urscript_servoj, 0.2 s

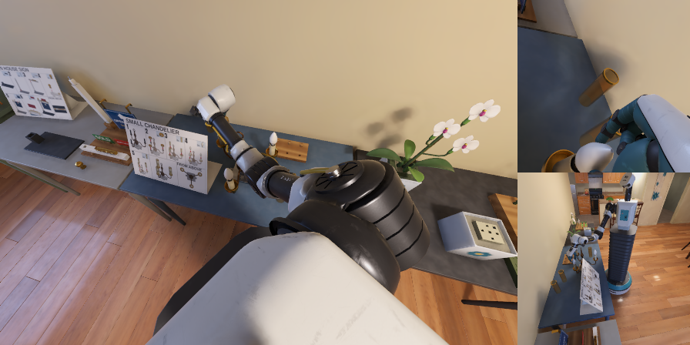R joints 35 12 73 3 -72 11, 614 -352 980, 0 0 -100, 96 -26 0, 16, tips 11 25 125, 19 66 126, 6 45 69, -10 41 63, -21 40 57. Torso joints 458. Base. Head -44 57. Camera 42 -53 1547, 39 -38 -84, -70 -72 0
servoj([0.6079, 0.2112, 1.2806, 0.0518, -1.2616, 0.1996])
rq_move(213)
set_thumb([0.011, 0.025, 0.125])
set_index([0.019, 0.066, 0.126])
set_middle([0.006, 0.045, 0.069])
set_ring([-0.010, 0.041, 0.063])
set_little([-0.021, 0.040, 0.057])
set_torso([0.458])
set_base([0.000, 0.000, 0.0000])
set_head([-0.7734, 1.0000])

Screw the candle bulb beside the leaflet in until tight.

servoj([0.6081, 0.2093, 1.2796, 0.0497, -1.2618, 0.2003])
rq_move(253)
set_thumb([0.019, 0.039, 0.121])
set_index([0.016, 0.053, 0.122])
set_little([-0.021, 0.040, 0.056])
set_base([0.000, 0.000, -0.0001])
